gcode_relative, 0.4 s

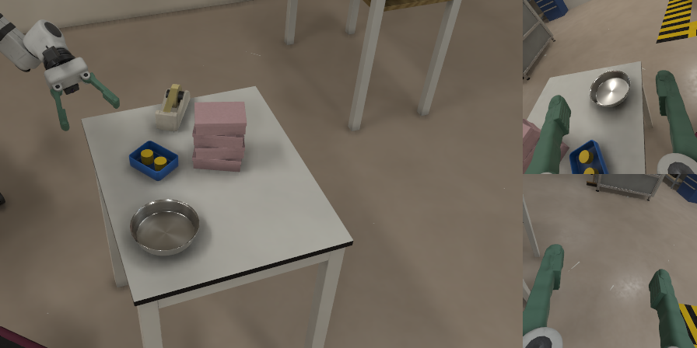R 448 -266 220, 84 40 -37, 44 -90 2, 100. L 251 391 241, 81 -45 -36, -52 -85 -11, 100. Camera 962 -435 1071, -26 68 -69, 91 40 5

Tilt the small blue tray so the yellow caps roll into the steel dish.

T1 G91 G1 X0.1 Y0.2 Z-36.1
T2 G91 G1 X0.1 Y0.3 Z-36.0
